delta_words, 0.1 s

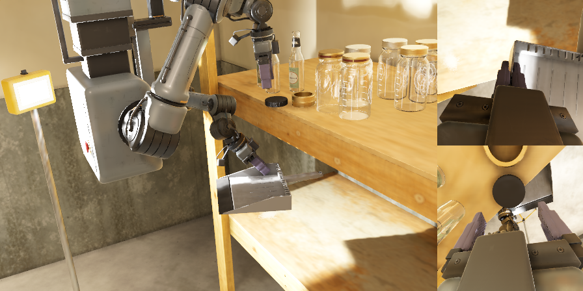R 123 350 1394, 9 100 -1, -16 0 -99, 94. L 106 677 1455, 64 77 0, 4 -3 -100, 7. Base. Camera 1004, -3 37 93, 100 8 0

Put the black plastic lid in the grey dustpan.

R right 5 down 9 near 1 L up 1 tipnear 1 close 7 B500500500
